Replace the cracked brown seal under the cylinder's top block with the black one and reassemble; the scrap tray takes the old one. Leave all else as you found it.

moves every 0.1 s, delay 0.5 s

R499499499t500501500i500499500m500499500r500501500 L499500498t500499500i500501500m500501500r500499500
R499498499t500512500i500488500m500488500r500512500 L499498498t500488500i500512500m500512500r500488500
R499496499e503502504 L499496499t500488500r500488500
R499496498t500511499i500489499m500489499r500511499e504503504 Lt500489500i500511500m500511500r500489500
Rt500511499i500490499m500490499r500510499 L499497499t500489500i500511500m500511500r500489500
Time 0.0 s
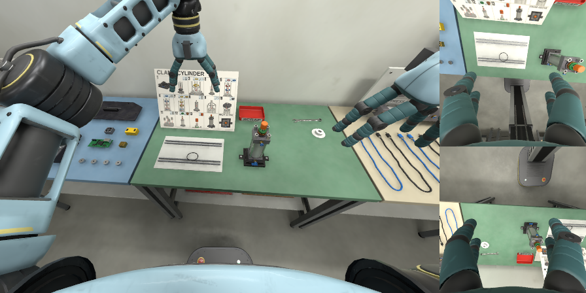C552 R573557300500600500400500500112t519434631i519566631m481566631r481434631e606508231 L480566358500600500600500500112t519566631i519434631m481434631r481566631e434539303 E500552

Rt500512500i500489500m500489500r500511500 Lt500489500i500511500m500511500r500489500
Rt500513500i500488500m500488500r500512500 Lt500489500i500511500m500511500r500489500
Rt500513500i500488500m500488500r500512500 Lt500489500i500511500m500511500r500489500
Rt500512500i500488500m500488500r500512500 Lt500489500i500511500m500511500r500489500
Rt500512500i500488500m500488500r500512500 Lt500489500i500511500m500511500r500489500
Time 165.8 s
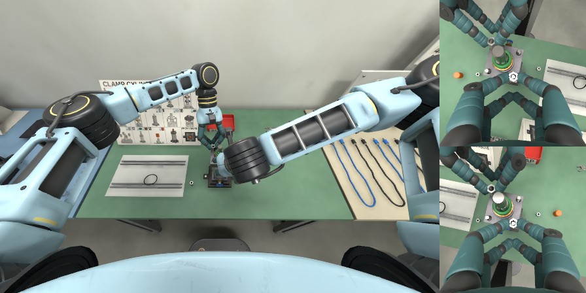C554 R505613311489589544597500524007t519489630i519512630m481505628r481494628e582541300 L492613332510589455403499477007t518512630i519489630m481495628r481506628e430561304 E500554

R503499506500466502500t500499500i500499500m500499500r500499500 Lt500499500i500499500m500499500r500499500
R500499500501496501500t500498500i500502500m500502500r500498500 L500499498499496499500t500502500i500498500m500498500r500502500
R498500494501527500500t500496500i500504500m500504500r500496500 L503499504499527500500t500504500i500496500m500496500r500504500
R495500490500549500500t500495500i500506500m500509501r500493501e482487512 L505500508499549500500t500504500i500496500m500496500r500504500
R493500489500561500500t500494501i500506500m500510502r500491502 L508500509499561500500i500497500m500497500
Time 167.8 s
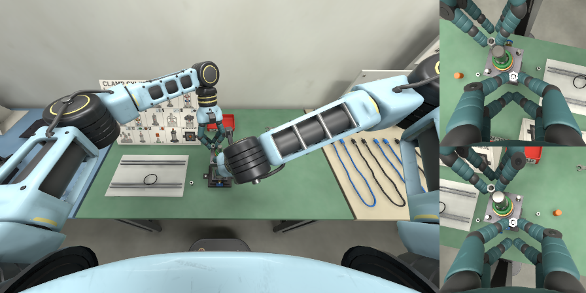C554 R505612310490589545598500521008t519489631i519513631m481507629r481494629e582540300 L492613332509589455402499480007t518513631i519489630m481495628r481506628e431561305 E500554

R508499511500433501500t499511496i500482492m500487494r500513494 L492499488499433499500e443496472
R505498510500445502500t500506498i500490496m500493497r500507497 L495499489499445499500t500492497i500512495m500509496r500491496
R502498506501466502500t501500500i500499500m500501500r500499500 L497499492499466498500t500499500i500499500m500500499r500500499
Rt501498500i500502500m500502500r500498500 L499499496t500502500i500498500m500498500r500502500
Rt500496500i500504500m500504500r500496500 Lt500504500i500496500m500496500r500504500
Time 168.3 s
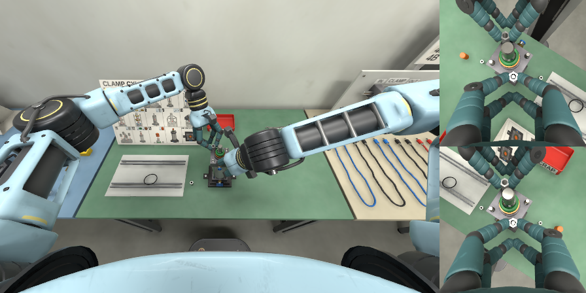C554 R508613312473590535578499562007t519489630i519513630m481506629r481495629e595540294 L490613331527590465421500438007t518512630i519489630m481495628r481506628e417562301 E500554

Rt500493500i500506500m500508501r500491501 L500499499500499500500t500506500i500495500m500492501r500507501
Rt499493500m500509501r500490501 Lt501506500i500495501m500491502r500509502
Rt499496500i500502500m500508501r500492501 Lt501503500m500491502r500508502
Rm500505501r500495501
R500500498500504500500m500503501r500497501 L501500499500504500500i500498500m500496501r500504501
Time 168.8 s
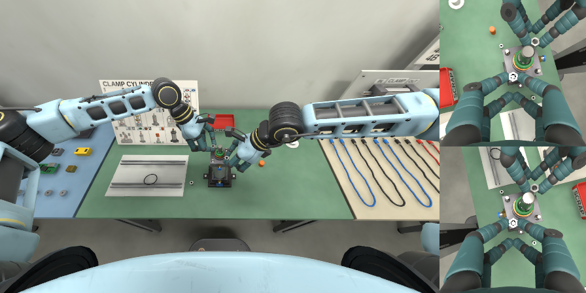C554 R509612314456589510523500597011t519487631i519514631m481508629r481493629e604542287 L488613328544589489477500403010t518514631i519487630m481493628r481507628e400561292 E500554

R499500495500521499500 L502500503500521500500
R497501491500541499500 L503500507500541500500
R494500489500557500500m500501500r500499500 L506500509500557500500
R491499489501564501500 L508500509500563500500
R489498491502566501500e447492532 L511499507499566500500e569497524
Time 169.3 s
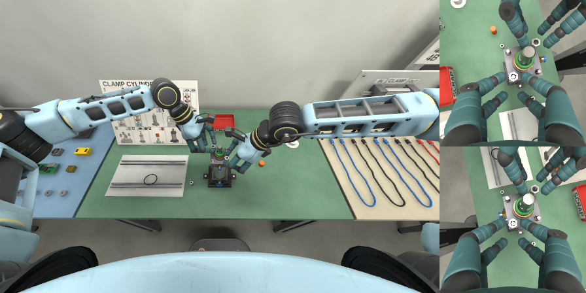C554 R509612314456589510522500598023t518480631i519519631m481517630r481483631e604542287 L488613328544589490478500402022t519520631i519482631m481483630r481517630e400561292 E500554

R488498493502563501500t500504500i500496500m500495500r500505500 L511499504499563500500t500496500i500505500m500505500r500496500e569493520
R490498495502546501500m500495500 L509499501500545500500e552494513
R494499496t500504500i500496500m500495500r500505500 L505499499500525500500t500496500m500505500r500496500
Rt500504500i500496500m500495500r500505500 Lt500496500i500505500m500505500r500496500
Rt500504500i500496500 Lt500496500r500496500
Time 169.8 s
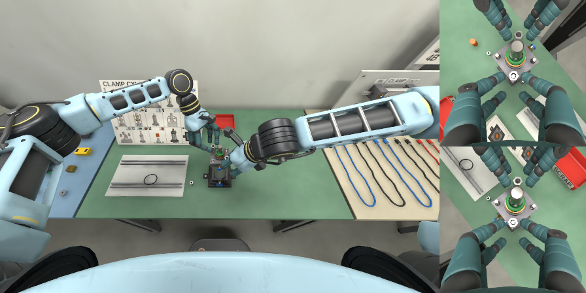C554 R508613312469590531570500572022t518480631i519519631m481519631r481481631e598539292 L489613331532589468430500428023t519520631i519480631m481481631r481519631e413562300 E500554

Rt501500500i500499500m500499500r500501500 Lt499500500i500501500m500501500r500499500
Rt500503499i500493497m500493497r500507497 Lt500496498i500507497m500507497r500494497
Rt500509496i500483492m500484492r500516492 Lt500490495i500516492m500516492r500485493
Rt500515493i500476487m500477487r500523487 Lt500484492i500523487m500523487r500478488
Ri500477488m500483490r500518490 Lt500485493i500522488m500517490
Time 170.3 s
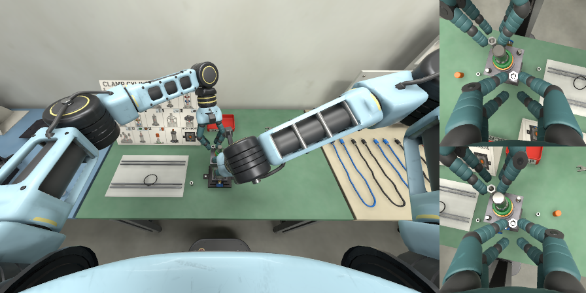C554 R505613310491589545598500521013t518485631i519515631m481514631r481486631e581538300 L492613332509589455402500479013t519515631i519485631m481487631r481515631e431561304 E500554

R500499499500497500500t500514493i500476488m500482490r500518490 L499499499500496500500m500516491r500483491
R504499500500479500500t500514494 L495499498501479500500
R508499502500458500500 L492499496501458500500
R510499504500443500500 L489498493501442500500e441503484
R510499507500436500500 L489499491500435500500e436500477
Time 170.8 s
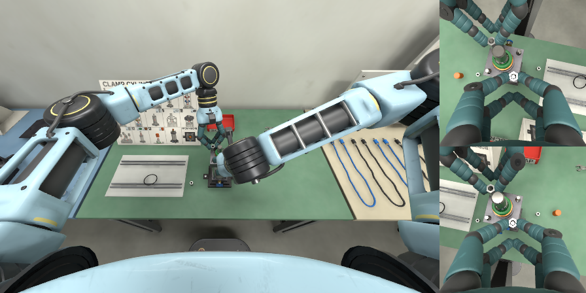C554 R505613311491589545598500521007t519488630i519512630m481506628r481494628e581538300 L492613332509589455402499480007t519513630i519489630m481495628r481507628e431561305 E500554

R509499509500434500500 L491499489499433499500
R507499510500437501500t500510495i500482491m500487493r500514493 L493499488499436499500t500489496i500516493m500512494r500488494
R504499508501455502500t500503499i500493498m500495498r500505498 L495498490499455499500t500496499i500506498m500504498r500496498
R501499503501479502500t500499500i500501500m500501500r500499500 L498498495499480499500t500501500i500499500m500499500r500501500
R499499497501512500500t500497500i500503500m500503500r500497500 L501499501499513499500t500503500i500497500m500497500r500503500
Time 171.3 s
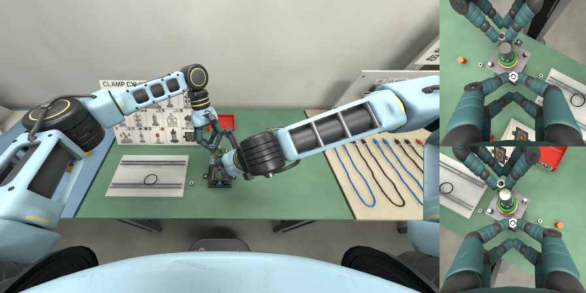C554 R507613311476590538584499555007t519489630i519512630m481505628r481495628e592539295 L490613331524590463416499446007t519513630i519489630m481495628r481506628e419562302 E500554

R496500492500539499500t500495500i500505500m500505500r500495500 L504500506499539500500t500504500i500496500m500496500r500504500
R494500489500556500500t500494500i500506500m500508501r500491501 L506500508499556500500
R491499489501563501500t500496501m500509502r500491502 L509500509499563499500m500497500r500503500e561500528
R489498491502566501500i500502500m500508502r500493502 L511499507499566499500i500497500m500493501r500506501e568496525
R488498493502563501500t500503501i500496501m500499502r500502502 L512499505500563499500t500497501i500503501m500498503r500501503
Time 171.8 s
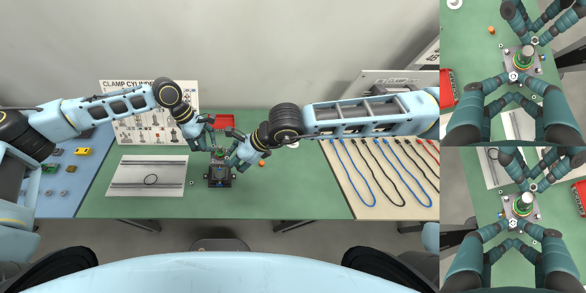C554 R509613314456589511525500597009t519487630i519513631m481506629r481494629e604541287 L488613329543590489475500403009t519514630i519488630m481494628r481507628e401561293 E500554

R491498495502546501500i500496500m500498501r500503501 L509498501500545500500i500503501r500501503
Rt500504500i500495500m500496500r500504500 L505499499500525500500t500497501m500501502
R497499497501510500500t500505500i500495500m500496500r500503500 Lt500496500i500503500m500501500r500498500
R499499498t500502499i500496499m500496499r500504499 Lt500495499i500507498m500506498r500494498
Rt500507497i500488495m500489495r500513495 Lt500490495i500515493m500515493r500485493
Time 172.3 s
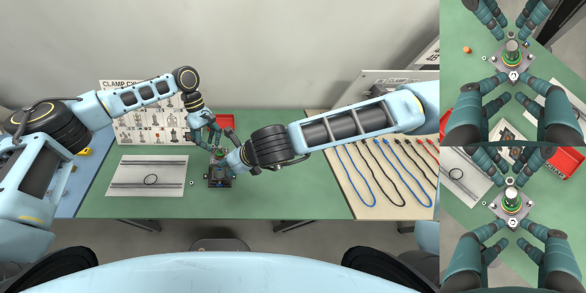C554 R507613311475590536582500558022t519481631i519519631m481516630r481484630e593538294 L490613332526589462418499443017t519518630i519484630m481489628r481512628e418562302 E500554

Rt500512494i500480490m500481490r500520490 Lt500485492i500523487m500522488r500478488
Rt500515493i500476487m500479488r500522487 Lr500482490
R501499499500496500500r500518490 L499499499501496500500t500484493i500523488m500517490r500482490
R504499500500479500500m500482491r500518490e524497489 L495499497501479500500m500517490
R508500502500458500500i500477488e545499478 L492499496501458500500
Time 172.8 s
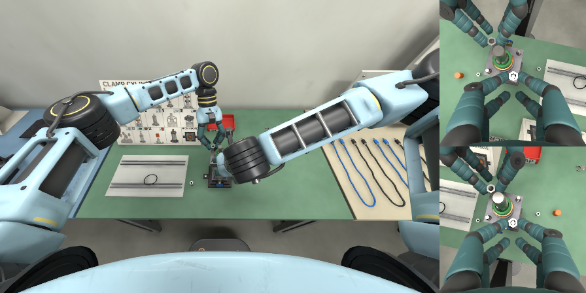C554 R505613310491589545598500521011t519487631i519514631m481512631r481488631e581538300 L492613332509589455402500479010t519514631i519488631m481489631r481512631e431561305 E500554

R510499504500443500500e557500469 L489499493500443500500
R510499506500436500500 L489499491500436500500
R509499509500434501500 L491499489499433500500e440498473
R507499510500437501500t500510496i500482492m500487493r500514493 L493499488499436499500t500488495i500518491m500513493r500487493e449494473
R504499508501455502500t500503499i500494498m500495498r500505498 L496498490499454499500t500496499i500506498m500505498r500495498
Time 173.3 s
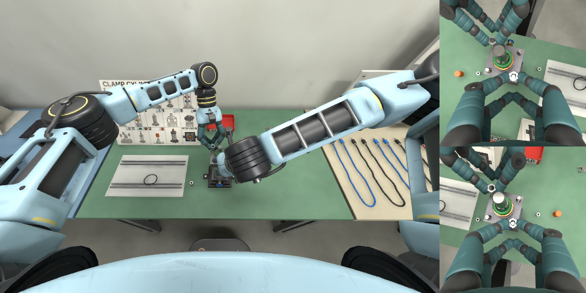C554 R506613311488589544596500527007t519489629i519512630m481506628r481495628e583537299 L492613332512589456404500473007t519513630i519489630m481495628r481506628e429561304 E500554

R501499504501479501500t500499500i500501500m500501500r500499500 L498499494499479499500t500501500i500499500m500499500r500501500
R499499497501512500500t500497500i500503500m500503500r500497500 L501499501499513499500t500503500i500497500m500497500r500503500
R497500492500539500500t500495500i500505500m500505500r500495500 L504500506499539500500t500505500i500495500m500495500r500505500
R494500489500556500500t500493501i500506500m500509501r500491501 L507500509499557500500t500506500i500494500m500491501r500508501
R491499489501563501500t499495501i500504500m500509502r500491501 L509500508499563499500t500503500m500490502r500509502
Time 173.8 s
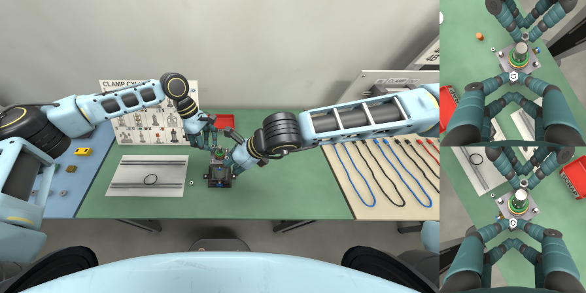C554 R509613313460590518542500591007t519489629i519512630m481505628r481495629e602538288 L489613330540590481458500409007t519513630i519490630m481495628r481506628e404561295 E500554

R489498491502566501500m500508502r500492502 L511499507499566499500m500492502r500507502e567498524
R488498493502563501500t500504500i500496500m500498501r500502501 L511499504500563499500t500496501i500504501m500501502r500499502e568495520
R490498495502546501500m500497501r500503501 L509498502500545500500i500504500m500503501r500497501
Rm500496500r500505500 L505499499500525500500t500496500i500505500
R498499497501510500500t500504500i500496500m500496500 Lt500495500i500505500m500504500r500496500
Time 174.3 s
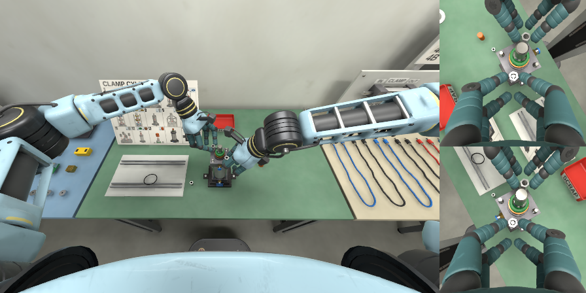C554 R509613313463590524555500583018t519483630i519517631m481511629r481489629e600537289 L489613330537589475445499417018t519518630i519484631m481489629r481511629e408562297 E500554

Rt500504501i500496501 Lt500495498i500506498m500506498r500494498
Rt500501500i500498500m500499500 Lt500491496i500514494m500514494r500486494
Rt500504497i500491496m500491496r500510496 Lt500486493i500522489m500521489r500479489
Rt500511494i500482491m500483491r500519491 Lt500485493i500523487m500519489r500481489
R500500499500496500500t500515493i500477488m500478488r500523488 L499499499501496500500t500484493i500523488m500518490r500482490
